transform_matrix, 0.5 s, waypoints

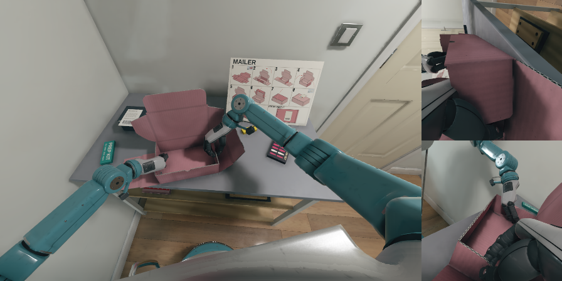R 469 -101 59, -25 1 -97, 4 100 0, 4, tips 14 38 124, 20 55 124, 9 57 125. L 513 134 20, 74 1 -67, -1 100 -1, 0, tips 13 -39 124, 20 -50 125, 3 -51 123. Base. Camera 132 -15 581, 61 -12 -78, -19 -98 0
right matrix: -0.969 0.040 -0.245 0.469 0.039 0.999 0.009 -0.101 0.245 -0.001 -0.969 0.059; gripper: 0.004; thumb: 0.014 0.038 0.124; index: 0.020 0.055 0.124; middle: 0.009 0.057 0.125
left matrix: -0.670 -0.013 0.742 0.513 -0.013 1.000 0.005 0.134 -0.742 -0.006 -0.670 0.020; gripper: 0.000; thumb: 0.013 -0.039 0.124; index: 0.020 -0.050 0.125; middle: 0.003 -0.051 0.123
base: 0.000 0.000 0.000

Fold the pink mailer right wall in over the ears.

right matrix: -0.995 0.100 0.024 0.477 0.103 0.967 0.232 -0.125 0.000 0.233 -0.972 0.136; gripper: 0.035; thumb: 0.015 0.022 0.124; index: 0.021 0.072 0.125; middle: 0.005 0.072 0.125
left matrix: -0.668 -0.013 0.744 0.515 -0.008 1.000 0.010 0.136 -0.744 0.001 -0.668 0.008; thumb: 0.021 -0.075 0.104; index: 0.019 -0.024 0.111; middle: 0.005 -0.040 0.118
